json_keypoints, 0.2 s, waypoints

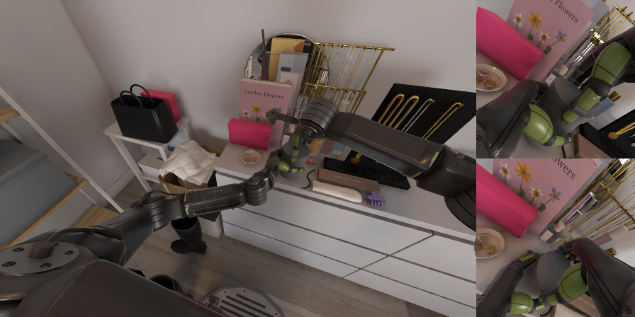R 572 -14 112, 0 0 -100, 100 1 0, 82, tips 16 0 125, 21 96 126, 4 97 125, -13 92 122, -27 91 109. L 574 -22 60, 56 -78 -27, -81 -58 -1, 75, tips 17 -3 125, 21 -93 125, 4 -93 125, -13 -94 121, -27 -91 109. Camera 99 27 518, 66 23 -72, 33 -94 0
{"right": {"points": [572.2, -14.0, 232.1, 521.3, -14.3, 112.1, 623.1, -13.5, 112.1], "thumb": [15.9, -0.2, 124.9], "index": [20.7, 96.0, 125.6], "middle": [3.7, 97.1, 125.3], "ring": [-12.7, 91.6, 121.6], "little": [-26.9, 90.8, 108.6]}, "left": {"points": [506.2, 71.9, 92.1, 535.0, -49.7, 60.0, 612.3, 5.6, 60.5], "thumb": [16.6, -2.7, 124.7], "index": [20.6, -92.6, 125.3], "middle": [3.8, -92.9, 125.2], "ring": [-12.8, -93.5, 121.2], "little": [-27.4, -91.2, 108.5]}}

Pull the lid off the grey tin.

{"right": {"points": [571.7, -13.0, 240.0, 528.2, -13.4, 120.0, 615.2, -12.8, 120.0], "thumb": [17.3, 47.4, 118.8], "index": [19.9, 69.0, 125.5], "middle": [4.0, 80.5, 124.9], "ring": [-12.5, 86.0, 121.7], "little": [-27.1, 92.6, 108.5]}, "left": {"points": [505.4, 71.6, 90.6, 541.1, -45.5, 58.9, 605.5, 1.3, 58.7], "thumb": [15.6, -34.7, 121.7], "index": [20.6, -74.6, 126.3], "middle": [3.9, -83.2, 124.4], "ring": [-11.8, -87.5, 122.2], "little": [-27.4, -90.4, 109.0]}}
